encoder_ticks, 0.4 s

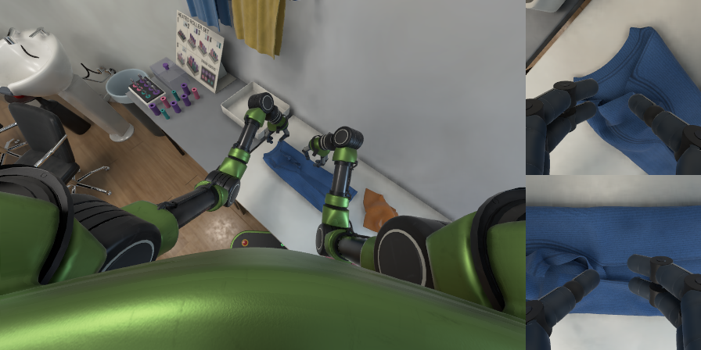R joints 7 3 114 36 -95 126, 498 -208 883, 0 0 -100, -54 -84 0, 25, tips 0 -21 144, 12 21 146, -12 21 146. L joints -20 28 78 37 -89 117, 603 -38 886, 0 -1 -100, 4 -100 1, 28, tips 0 22 146, 12 -22 147, -12 -23 146. Torso joints 617. Base. Head 3 66. Camera 93 2 1600, 41 2 -91, 5 -100 0
2128,2081,3343,2454,964,3483,25,0,-21,144,12,21,146,-12,21,146,1824,2372,2939,2469,1032,3384,28,0,22,146,12,-22,147,-12,-23,146,617,0,0,2048,2080,2798

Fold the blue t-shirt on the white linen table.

2102,2178,3210,2510,932,3377,25,0,-22,146,12,21,147,-12,21,147,1836,2284,3057,2445,1086,3479,14,0,13,143,12,-14,145,-12,-15,145,617,0,0,2048,2080,2798
